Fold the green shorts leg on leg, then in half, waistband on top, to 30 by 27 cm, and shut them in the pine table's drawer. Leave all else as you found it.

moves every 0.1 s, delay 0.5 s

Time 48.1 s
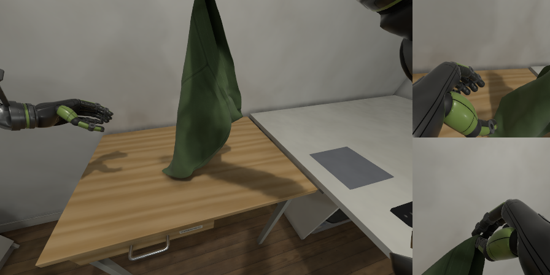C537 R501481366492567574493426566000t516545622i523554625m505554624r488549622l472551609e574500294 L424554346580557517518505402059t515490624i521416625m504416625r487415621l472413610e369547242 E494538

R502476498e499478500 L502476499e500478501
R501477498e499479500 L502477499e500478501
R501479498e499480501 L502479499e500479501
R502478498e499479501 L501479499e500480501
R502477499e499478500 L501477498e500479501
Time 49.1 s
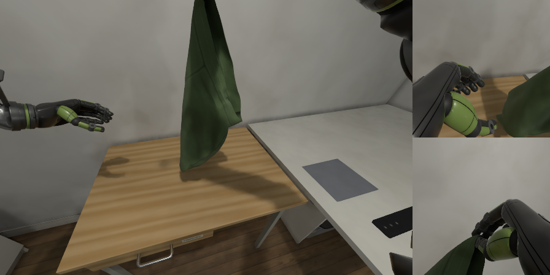C537 R501481366492567574493426566000t516545622i523554625m505554624r488549622l472551609e574500294 L424554346580557517518505402059t515490624i521416625m504416625r487415621l472413610e369548242 E494538

R502486498e501484502 L502486499e500483500
R502491498e500491502 L502491498e500490501
Re499497501
hold
hold
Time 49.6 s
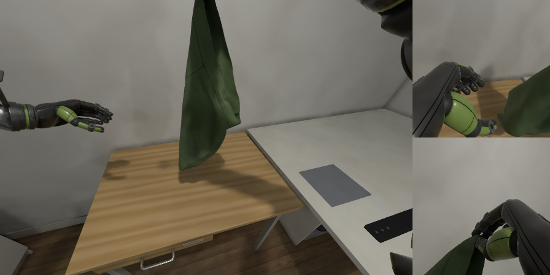C537 R501482366492567574493426566000t516545622i523554625m505554624r488549622l472551609e575500294 L424555346580557517518505402059t515490624i521416625m504416625r487415621l472413610e369548241 E494538

hold
L501498499
hold
hold
hold
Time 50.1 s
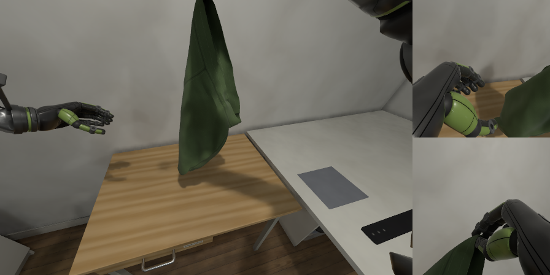C537 R501483365492567574493426566000t516545622i523554625m505554624r488549622l472551609e575501294 L424556346580557517518505402059t515490624i521416625m504416625r487415621l472413610e369548241 E494538

hold
hold
hold
hold
hold
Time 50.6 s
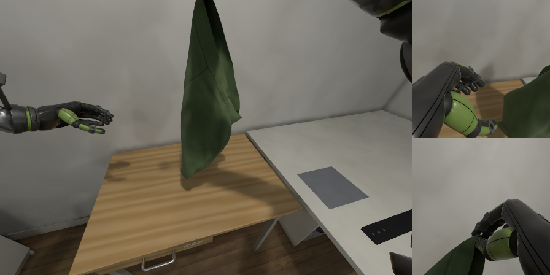C537 R501483365492567574493426566000t516545622i523554625m505554624r488549622l472551609e575501294 L424556346580557517518505402059t515490624i521416625m504416625r487415621l472413610e369548241 E494538

hold
hold
hold
hold
hold
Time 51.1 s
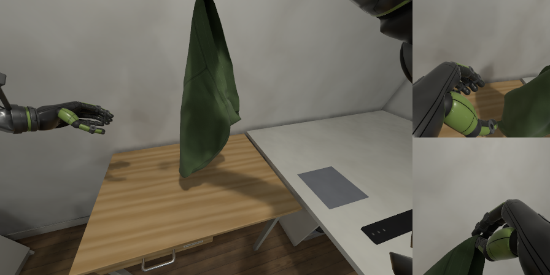C537 R501483365492567574493426566000t516545622i523554625m505554624r488549622l472551609e575501294 L424556346580557517518505402059t515490624i521416625m504416625r487415621l472413610e369548241 E494538

hold
hold
hold
hold
hold
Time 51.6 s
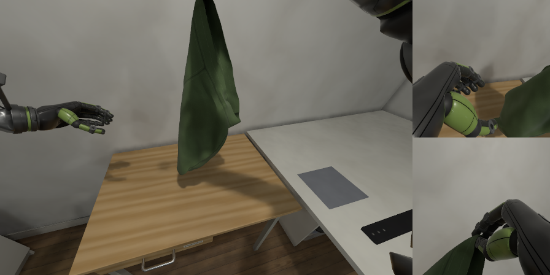C537 R501483365492567574493426566000t516545622i523554625m505554624r488549622l472551609e575501294 L424556346580557517518505402059t515490624i521416625m504416625r487415621l472413610e369548241 E494538

hold
hold
hold
hold
hold
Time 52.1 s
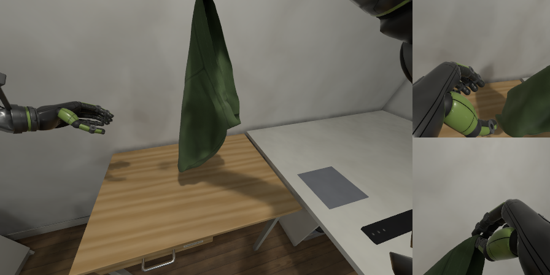C537 R501483365492567574493426566000t516545622i523554625m505554624r488549622l472551609e575501294 L424556346580557517518505402059t515490624i521416625m504416625r487415621l472413610e369548241 E494538

hold
hold
hold
hold
hold
hold
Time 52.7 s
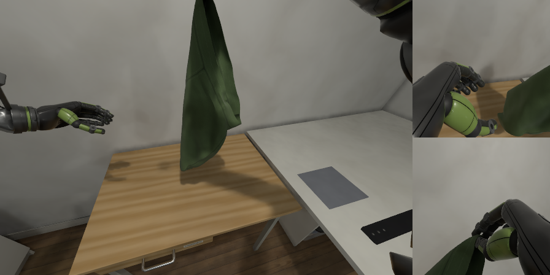C537 R501483365492567574493426566000t516545622i523554625m505554624r488549622l472551609e575501294 L424556346580557517518505402059t515490624i521416625m504416625r487415621l472413610e369548241 E494538

hold
hold
hold
hold
hold
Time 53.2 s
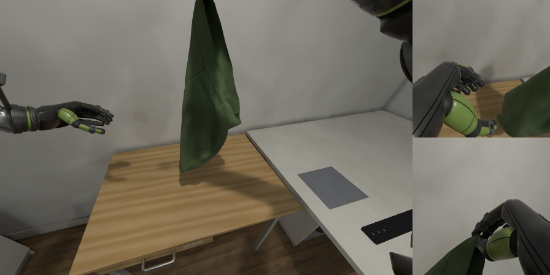C537 R501483365492567574493426566000t516545622i523554625m505554624r488549622l472551609e575501294 L424556346580557517518505402059t515490624i521416625m504416625r487415621l472413610e369548241 E494538

hold
hold
hold
hold
hold
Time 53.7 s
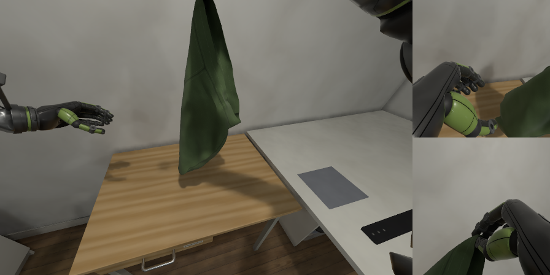C537 R501483365492567574493426566000t516545622i523554625m505554624r488549622l472551609e575501294 L424556346580557517518505402059t515490624i521416625m504416625r487415621l472413610e369548241 E494538

hold
hold
hold
hold
hold
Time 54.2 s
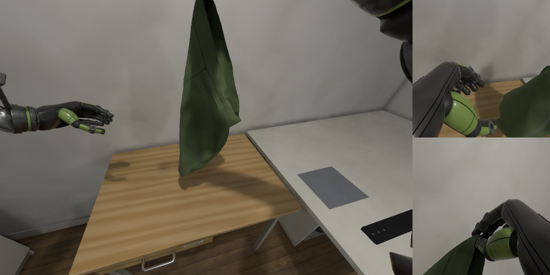C537 R501483365492567574493426566000t516545622i523554625m505554624r488549622l472551609e575501294 L424556346580557517518505402059t515490624i521416625m504416625r487415621l472413610e369548241 E494538

hold
hold
hold
hold
hold
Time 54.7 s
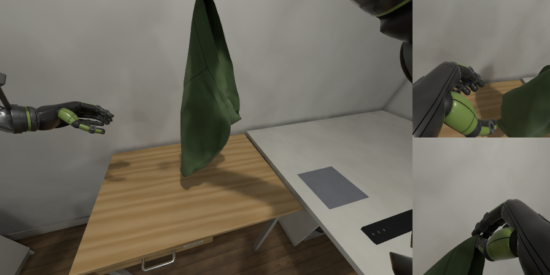C537 R501483365492567574493426566000t516545622i523554625m505554624r488549622l472551609e575501294 L424556346580557517518505402059t515490624i521416625m504416625r487415621l472413610e369548241 E494538

hold
hold
hold
hold
hold
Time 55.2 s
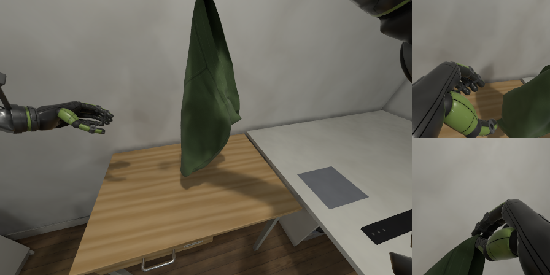C537 R501483365492567574493426566000t516545622i523554625m505554624r488549622l472551609e575501294 L424556346580557517518505402059t515490624i521416625m504416625r487415621l472413610e369548241 E494538

hold
hold
hold
hold
hold
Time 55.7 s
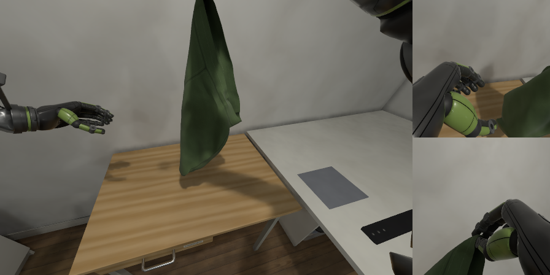C537 R501483365492567574493426566000t516545622i523554625m505554624r488549622l472551609e575501294 L424556346580557517518505402059t515490624i521416625m504416625r487415621l472413610e369548241 E494538

hold
hold
hold
hold
hold
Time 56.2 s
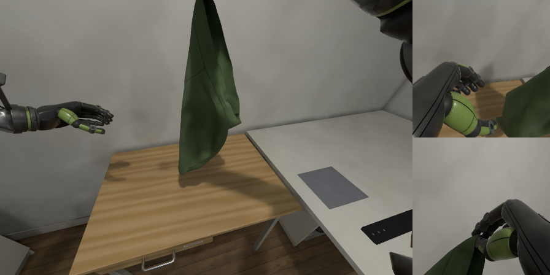C537 R501483365492567574493426566000t516545622i523554625m505554624r488549622l472551609e575501294 L424556346580557517518505402059t515490624i521416625m504416625r487415621l472413610e369548241 E494538

hold
hold
hold
hold
hold
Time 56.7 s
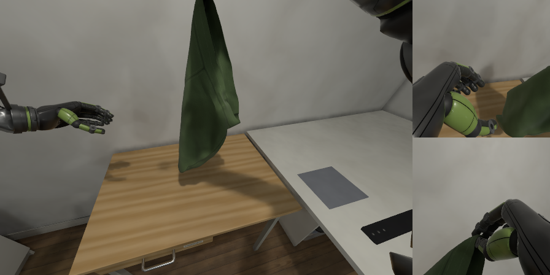C537 R501483365492567574493426566000t516545622i523554625m505554624r488549622l472551609e575501294 L424556346580557517518505402059t515490624i521416625m504416625r487415621l472413610e369548241 E494538

hold
hold
hold
hold
hold
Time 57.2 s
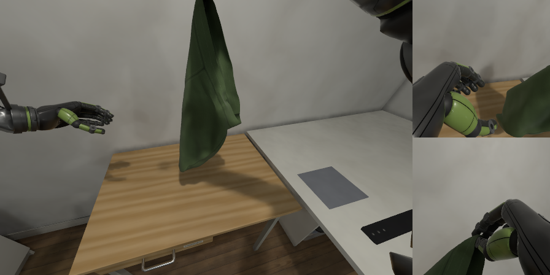C537 R501483365492567574493426566000t516545622i523554625m505554624r488549622l472551609e575501294 L424556346580557517518505402059t515490624i521416625m504416625r487415621l472413610e369548241 E494538

hold
hold
hold
hold
hold
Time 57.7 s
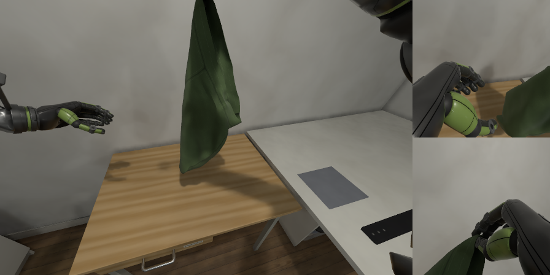C537 R501483365492567574493426566000t516545622i523554625m505554624r488549622l472551609e575501294 L424556346580557517518505402059t515490624i521416625m504416625r487415621l472413610e369548241 E494538

hold
hold
hold
hold
hold
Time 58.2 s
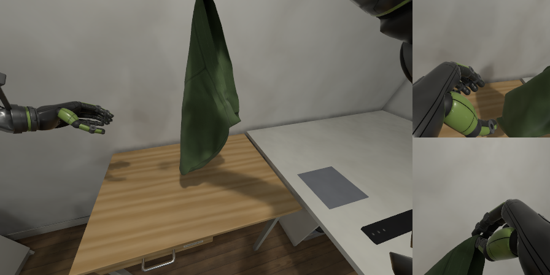C537 R501483365492567574493426566000t516545622i523554625m505554624r488549622l472551609e575501294 L424556346580557517518505402059t515490624i521416625m504416625r487415621l472413610e369548241 E494538

hold
hold
hold
hold
hold
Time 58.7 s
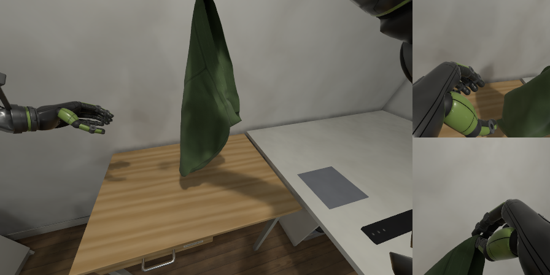C537 R501483365492567574493426566000t516545622i523554625m505554624r488549622l472551609e575501294 L424556346580557517518505402059t515490624i521416625m504416625r487415621l472413610e369548241 E494538

hold
hold
hold
hold
hold
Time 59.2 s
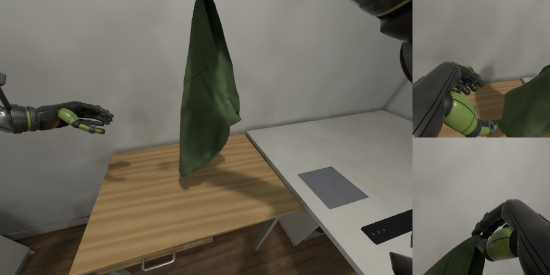C537 R501483365492567574493426566000t516545622i523554625m505554624r488549622l472551609e575501294 L424556346580557517518505402059t515490624i521416625m504416625r487415621l472413610e369548241 E494538

R499499499 L505499494500501503500
R497499499500501500500 L510499489500502507500t500501500i500499500m500499500r500499500
R496499499500502500500 L513498486501502509500
R495499499500502501500 L514498484501501510500l501499500
R494499500500502501500 L516499483501502511500t500501500
R494500500500503500500 L518499483501503512500i500499500m500499500r500499500
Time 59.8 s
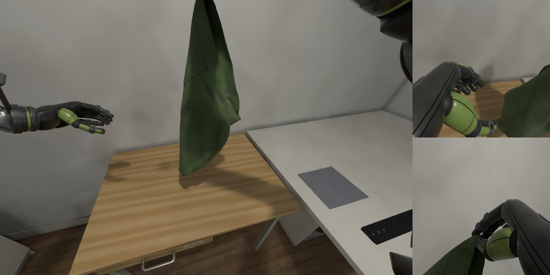C537 R501483365492567574493426566000t516545622i523554625m505554624r488549622l472551609e575501295 L424556345580557517517505402059t515490624i521416625m504416625r487415621l472413610e369548241 E494538

R493500500 L520499482501503513500l500499500
R492500500500502500500 L522499482501503513500t500501500
R492500500500503500500 L524499482502503514500
R491500500501503500500 L526498483502503515500t500501500i499499500m500499500r500499500
R491499500501503500500 L527498485501503516500t500501500
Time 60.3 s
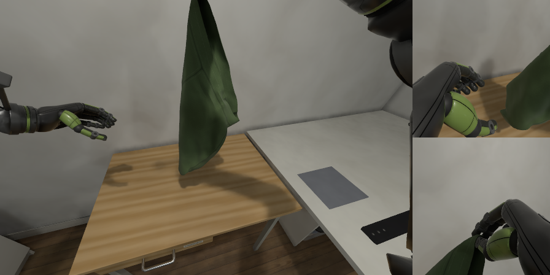C537 R497483366494567574495426567000t516545622i523554625m505554624r488549622l472551609e570500295 L431557338569570516513509401061t515491624i521415625m504415625r487415621l473412610e369547239 E494538

R490500501500503501500 L528498487501503516500t500501500i500498500m500499500r500499500e508480520
R490500501500503501500 L530498489502504516500t500501500i500499500
R490500500500503500500 L530498491502505516500t500501500i500499500m500499500r500499500l500498499
R490500500500504500500 L531498492503505516500t500501500
R490500500500504500500 L532498493504505516500t500501500i500499500m500499500
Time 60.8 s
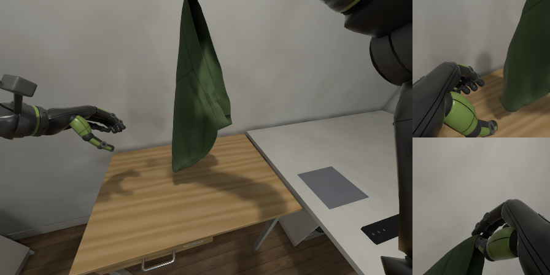C537 R492484367499567574498425567000t516545622i523554625m505554624r488549622l472551609e563499295 L442558329550586515505515401063t515492624i521414625m504414625r487413621l473412609e371542243 E494538

R490500500501503500500 L533498494503506516500t500501500
R490500500501503500500 L534497494503506515500t500501500m500499500r500499500
R491500500500503500500 L535497495503505515500l499496499e531469528
R491500500500503500500 L534498495503505515500t500501500i500499500
R492500500500503500500 L533498496503505514500
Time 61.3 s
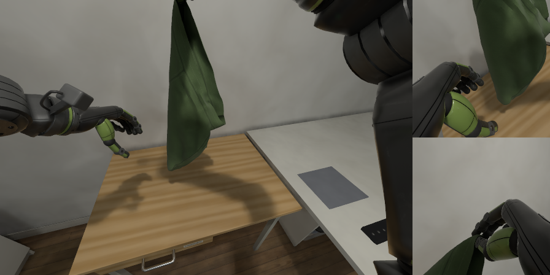C537 R486485368503567574503426567000t516545622i523554625m505554624r488549622l472551609e553498295 L456558324523596516492518402065t515493624i521413625m504413625r487412621l473413610e378530257 E494538

R492500500 L532498497503505513500t500501500m500499500r500499500
R492499500500502500500 L530498498503505512500l500499500
R492499500501503500500 L529498499502504511500
R493499500 L527498499502504510500
R495499499500502501500 L525498499502504510500t500501500i500499500e533485510
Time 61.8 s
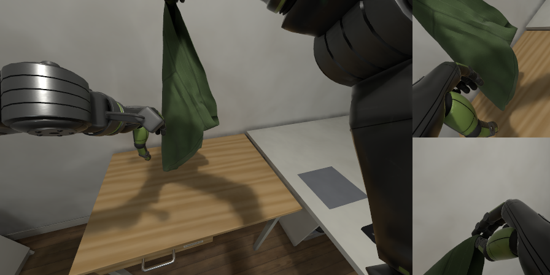C537 R480486369507567574506426567000t516545622i523554625m505554624r488549622l472551609e544498294 L472557322497598520477519405067t515494624i521412625m504412625r487412621l473410609e395515272 E494538

R496499499 L523498500502503509500e531487507
R496499499500501500500 L520498500502502507500e526491506
L512499499501502504500
hold
hold
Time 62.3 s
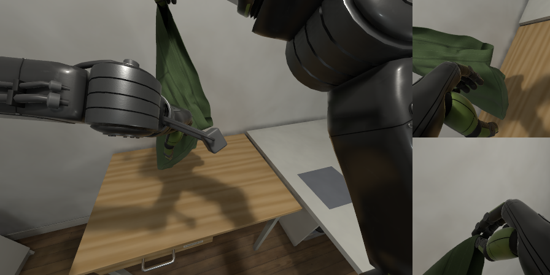C537 R475486370510567574509426566000t516545622i523554625m505554624r488549622l472551609e536499292 L486557322478594526465517408068t515495624i521412625m504411625r487411621l473410609e414505280 E494538

hold
hold
hold
hold
hold
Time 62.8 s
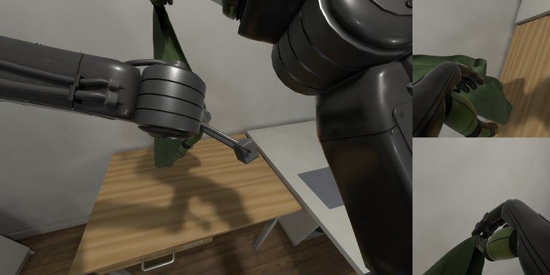C537 R474487370511567573510426566000t516545622i523554625m505554624r488549622l472551609e533500292 L492556322471591528461516409069t515495625i521411625m504411625r487411621l473410609e421503282 E494538

hold
hold
hold
hold
hold
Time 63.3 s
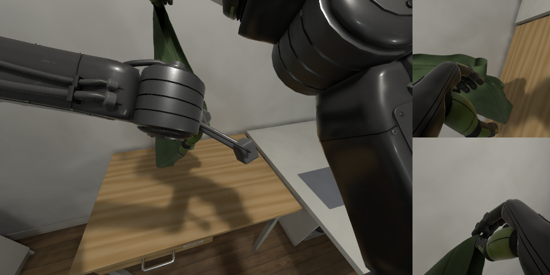C537 R474487370511567573510426566000t516545622i523554625m505554624r488549622l472551609e533500292 L492556322471591528461516409069t515495625i521411625m504411625r487411621l473410609e421503282 E494538

hold
hold
hold
hold
hold
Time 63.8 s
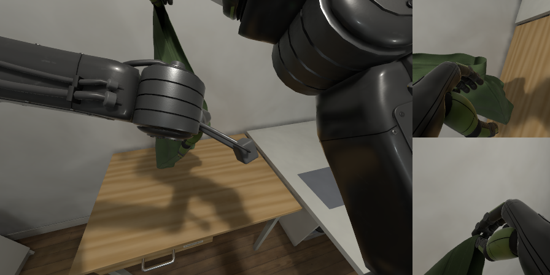C537 R474486370511567573510426566000t516545622i523554625m505554624r488549622l472551609e533500292 L492556322471592528461516409069t515495625i521411625m504411625r487411621l473410609e421503282 E494538

hold
hold
hold
hold
hold
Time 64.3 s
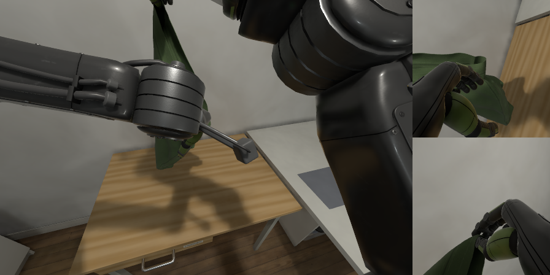C537 R474486370511567573510426566000t516545622i523554625m505554624r488549622l472551609e533500292 L492556322471591528461516409069t515495625i521411625m504411625r487411621l473410609e421503282 E494538

hold
hold
hold
hold
hold
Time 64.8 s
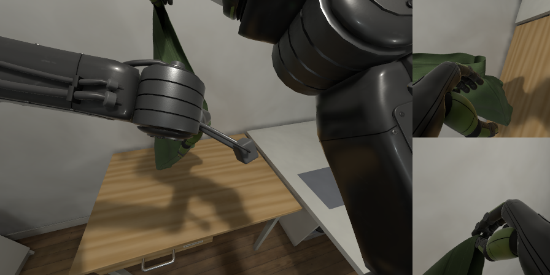C537 R474486370511567573510426566000t516545622i523554625m505554624r488549622l472551609e533500292 L492556322471591528461516409069t515495625i521411625m504411625r487411621l473410609e421503282 E494538

hold
hold
hold
hold
hold
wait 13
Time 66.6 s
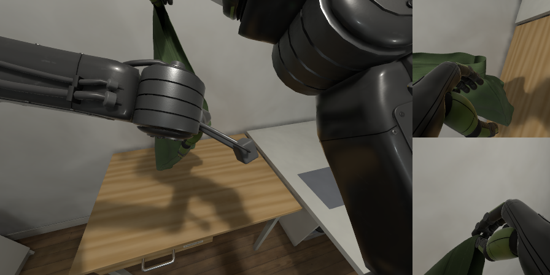C537 R474486370511567573510426566000t516545622i523554625m505554624r488549622l472551609e533500292 L492556322471591528461516409069t515495625i521411625m504411625r487411621l473410609e421503282 E494538

hold
hold
hold
hold
hold
hold
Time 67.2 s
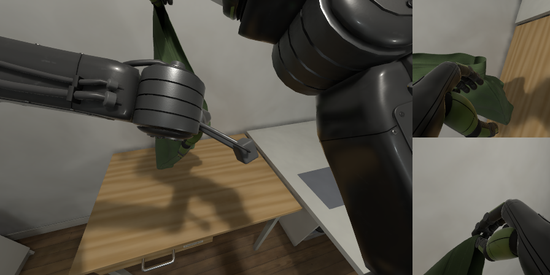C537 R474486370511567573510426566000t516545622i523554625m505554624r488549622l472551609e533500292 L492556322471591528461516409069t515495625i521411625m504411625r487411621l473410609e421503282 E494538

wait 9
L506501500500499501500
L511504502501499502500
R502498498 L515506504501500503500
L516507505500500504500
L517508506500500504500
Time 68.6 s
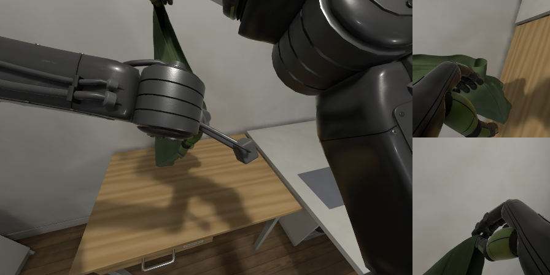C537 R474486370511567573510426566000t516545622i523554625m505554624r488549622l472551609e533500292 L492556322471591528461516409069t515495625i521411625m504411625r487411621l473410609e421503282 E494538

L517508507501500504500
L517507509501500504500
L517505511501499504500
L517504512501499504500
L516502512501500505500
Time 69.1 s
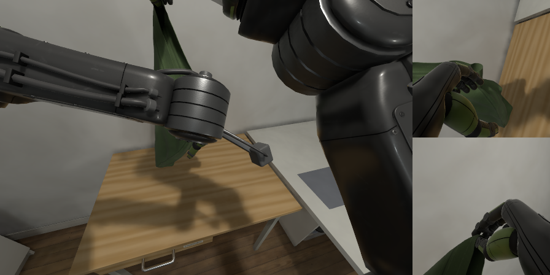C537 R474486370511567573510426566000t516545622i523554625m505554624r488549622l472551609e533500292 L499560325466590528461514409069t515495625i521411625m504411625r487411621l473410609e431503286 E494538

L514501513501500505500
L513499514502500503500
L511499515502500503500e512513510
L509499516501500503500e509520514
L508499515501500503500e508521514
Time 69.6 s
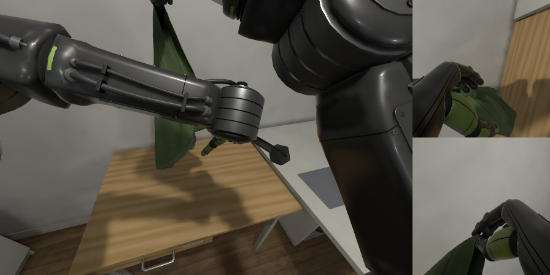C537 R474486370511567573510426566000t516545622i523554625m505554624r488549622l472551609e533500292 L507563331458586529461512409069t515495625i521411625m504411625r487411621l473410609e443505289 E494538

L506498514e507518511
L506498512501501502500e506515509
L504499510501500502500e505511506
L502499505501500501500e503507504
hold
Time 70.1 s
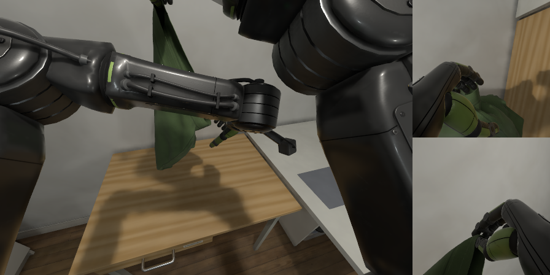C537 R474486370511567573510426566000t516545622i523554625m505554624r488549622l472551609e533500292 L513563340453583530461511409069t515495625i521411625m504411625r487411621l473410609e450512294 E494538

hold
hold
L500499499
hold
hold
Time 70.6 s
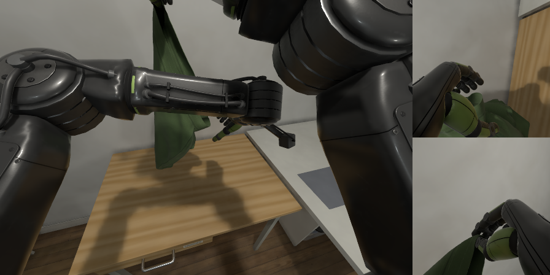C537 R474487370511567573510426566000t516545622i523554625m505554624r488549622l472551609e533500292 L515563345451581531460511409069t515495625i521411625m504411625r487411621l473410609e452516297 E494538

hold
hold
hold
hold
hold
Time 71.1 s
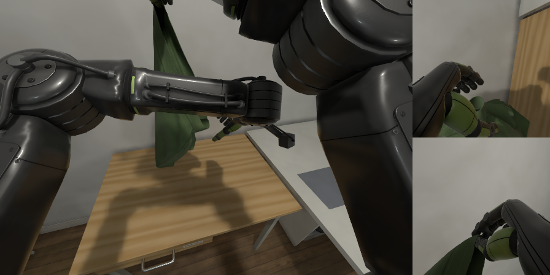C537 R474487370511567573510426566000t516545622i523554625m505554624r488549622l472551609e533500292 L515563345451581531460511409069t515495625i521411625m504411625r487411621l473410609e452516297 E494538

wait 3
L500499503500499500500
L499499508499498501500e502509504
L497499511498497501500e502513506
L496499513498497501500e502512506
L495499513498497501500
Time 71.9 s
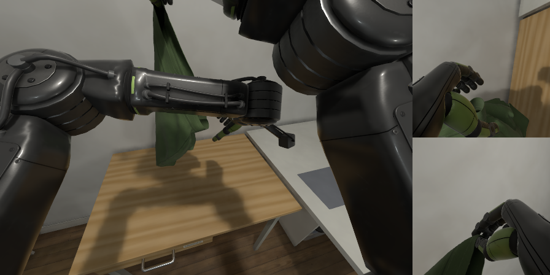C537 R474487370511567573510426566000t516545622i523554625m505554624r488549622l472551609e533500292 L515563345451581531460511409069t515495625i521411625m504411625r487411621l473410609e452516297 E494538

L494499513498496501500
L493499511498496501500
L493499509498496500500i500501500r500501500l500501500
L491500507t500495500i500504500m500502500
L489501505t500497500m500503500r500503500l500501500e492507504
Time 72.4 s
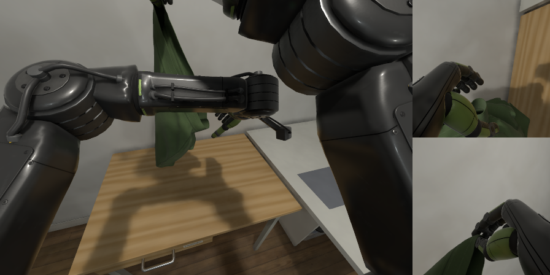C537 R473487370511567573510426566000t516545622i523554625m505554624r488549622l472551609e533500292 L513563351449582527464508407069t515495625i521411625m504411625r487411621l473410609e454521299 E494538

L487503504t501491500i500505500
L486504503t500498500i500502500m500503500r500503500l499499499
L486505502500500501500t500494500i500504500r500507500l499503499
L486505500t500501500i500501500m500502500r500502500l499498499
L488504498t500501500l500501499
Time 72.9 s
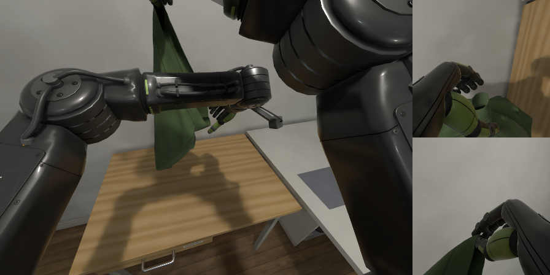C537 R474487370511567573510426566000t516545622i523554625m505554624r488549622l472551609e533500292 L509563356447582521469504405066t515493625i521413625m504412625r487411621l473414610e453523300 E494538

L490503498l499497499
L495502498
hold
Ll500499500
hold
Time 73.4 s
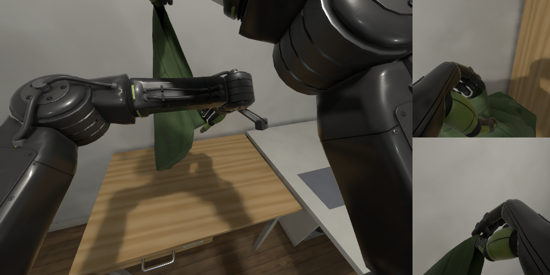C537 R474487370511567573510426566000t516545622i523554625m505554624r488549622l472551609e533500292 L502566358446582521469504405056t515488625i521417625m504416625r487417621l473416610e446525301 E494538

hold
hold
hold
hold
hold
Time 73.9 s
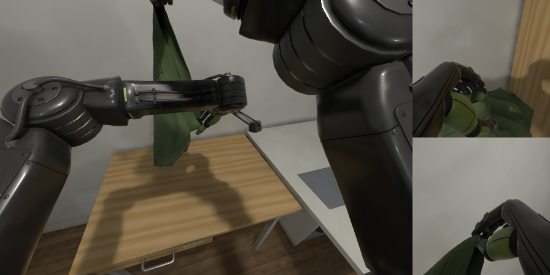C537 R474487370511567573510426566000t516545622i523554625m505554624r488549622l472551609e534500292 L500567358446582521469504405058t515490625i521417625m504416625r487416621l472414609e445525301 E494538

hold
hold
hold
hold
hold
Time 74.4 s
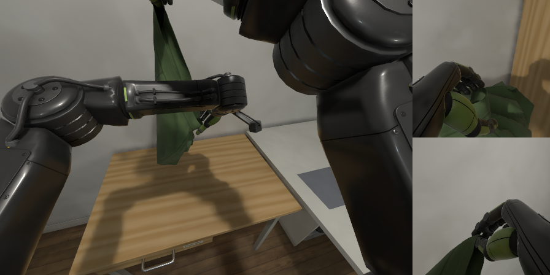C537 R474487370511567573510426566000t516545622i523554625m505554624r488549622l472551609e533500292 L500567358446582521469504405058t515490625i521417625m504416625r487416621l472414609e445525301 E494538

hold
hold
hold
hold
hold
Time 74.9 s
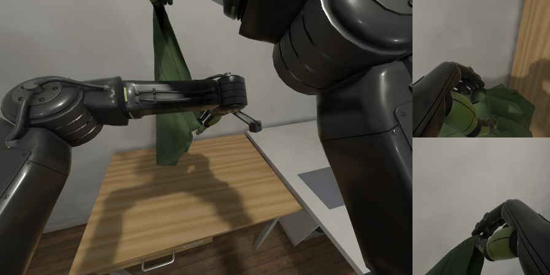C537 R474487370511567573510426566000t516545622i523554625m505554624r488549622l472551609e533500292 L500567358446582521469504405058t515490625i521417625m504416625r487416621l472414609e445525301 E494538

hold
hold
hold
hold
hold
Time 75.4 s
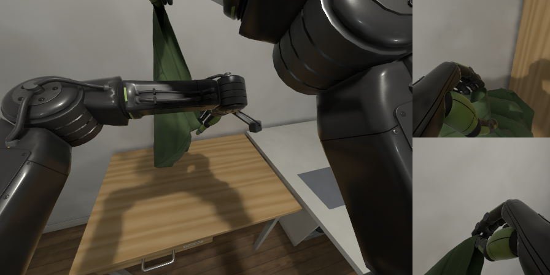C537 R474487370511567573510426566000t516545622i523554625m505554624r488549622l472551609e533500292 L500567358446582521469504405058t515490625i521417625m504416625r487416621l472414609e445525301 E494538

hold
hold
hold
hold
hold
